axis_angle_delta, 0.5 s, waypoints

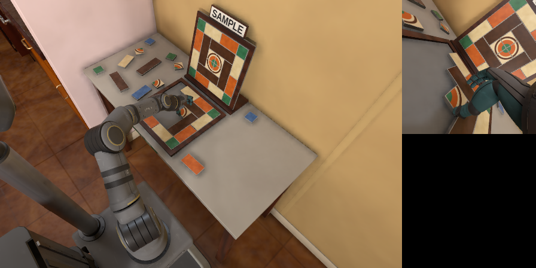R 512 353 47, 18 -3 -98, 96 22 17, 59, tips 13 3 104, 17 75 105, 3 75 105. Base. Camera 60 -252 960, 38 41 -83, 74 -67 1

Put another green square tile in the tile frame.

position: 0.4 0.2 1.2; rotation: -0.11 0.16 0.98 34.9; gripper: 5.9; thumb: 0.0 0.0 0.0; index: 0.0 0.0 0.0; middle: 0.0 0.0 0.0
